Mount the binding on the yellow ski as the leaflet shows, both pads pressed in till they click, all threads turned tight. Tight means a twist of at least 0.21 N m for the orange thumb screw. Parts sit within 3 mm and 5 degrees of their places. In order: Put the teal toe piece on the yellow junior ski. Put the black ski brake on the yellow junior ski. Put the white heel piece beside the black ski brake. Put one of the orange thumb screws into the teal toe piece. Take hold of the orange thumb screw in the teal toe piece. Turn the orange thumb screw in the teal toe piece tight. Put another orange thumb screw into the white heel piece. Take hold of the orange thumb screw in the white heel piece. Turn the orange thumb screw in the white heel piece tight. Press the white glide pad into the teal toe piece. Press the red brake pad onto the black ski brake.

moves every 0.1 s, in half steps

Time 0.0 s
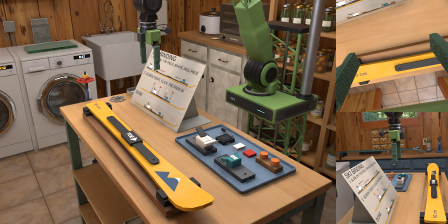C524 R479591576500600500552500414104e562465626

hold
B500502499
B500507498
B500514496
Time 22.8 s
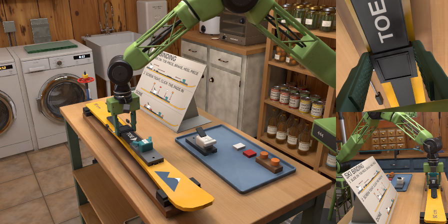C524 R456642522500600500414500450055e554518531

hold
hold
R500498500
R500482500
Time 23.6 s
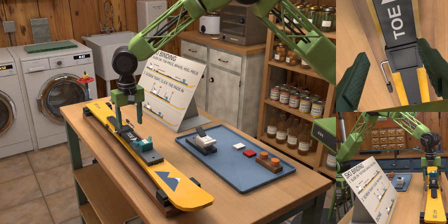C524 R463633521500600500414500450068e560511531

R591478490
R599488489
R602492491500502500500
R604494493
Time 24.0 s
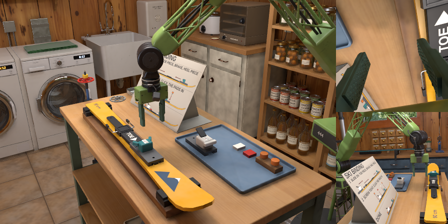C524 R485630519499600500413499450068e574497529

R604496493
R602498491
R602500491
R602500493
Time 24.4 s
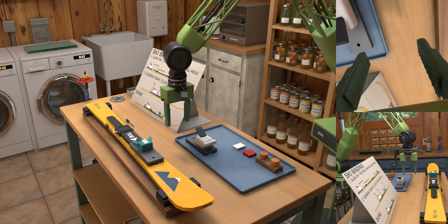C524 R505630517499600500413499450068e588486529

R600504495
R592510494
R580516492
R555518491
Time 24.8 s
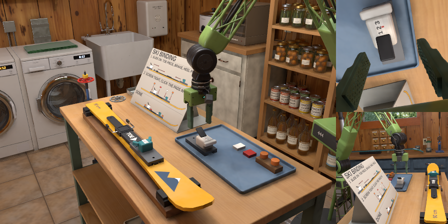C524 R527633516499600500413500450068e598479528

R533516494
R514510498
R504504499
hold
hold
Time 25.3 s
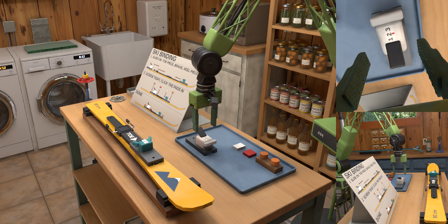C524 R529634515500600500413500450068e599479527

R500512500500500500494
R500528500
R498544500
R500552502
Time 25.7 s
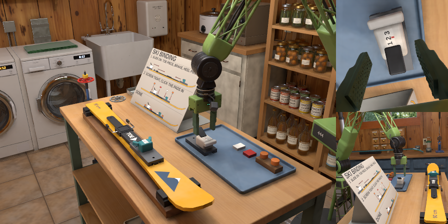C524 R529640515500600500413500450062e595482526

R500554502
R500548500
R500536500
R500524500
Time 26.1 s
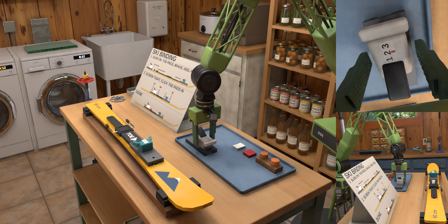C524 R529650515500600500413500450062e587487525

R502512500
hold
R500500500
hold
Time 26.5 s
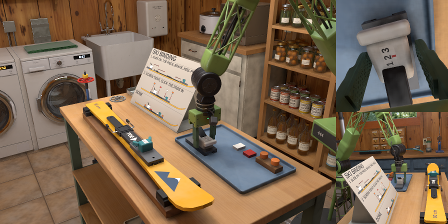C524 R529652515500600500413500450062e586488525

R500500500500500500460
R500500500500500500460
R500500500500500500460
R500500500500500500460
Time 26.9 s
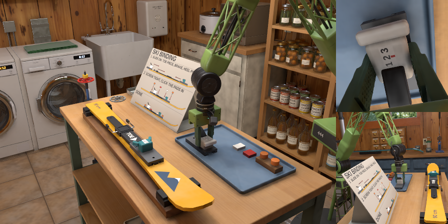C524 R529652515500600500413500450043e586488525

R500500500500500500490
R500500500500500500490
R498498500500500500490
R494484501
R484468504
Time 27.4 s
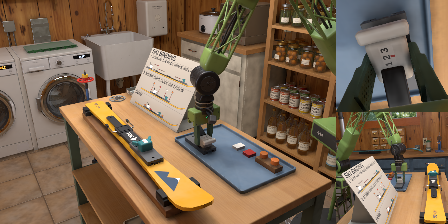C524 R528650515500600500413500450043e586488525

R461454513
R436452522
R420456533
R410462540
